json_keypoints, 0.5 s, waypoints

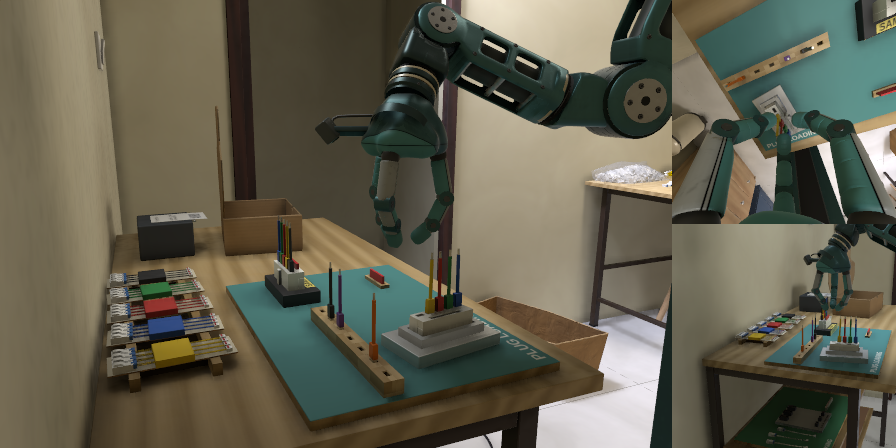R 476 -78 156, 2 0 -100, -78 -62 -1, 22, tips 0 -19 153, 17 10 153, -17 10 152. Base. Camera 779 470 302, -36 -91 -21, -93 37 -1
{"arm": {"points": [474.3, -77.5, 276.4, 492.6, -65.0, 156.6, 459.8, -91.1, 156.2], "thumb": [0.0, -19.2, 152.7], "index": [16.9, 9.7, 152.7], "middle": [-16.6, 9.6, 152.4]}, "base": [0.0, 0.0, 0.000]}

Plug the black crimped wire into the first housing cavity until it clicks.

{"arm": {"points": [505.2, -109.4, 265.3, 515.1, -89.8, 145.4, 502.5, -129.7, 145.2], "thumb": [0.0, -19.0, 152.7], "index": [16.8, 9.6, 152.8], "middle": [-16.2, 9.3, 152.3]}}
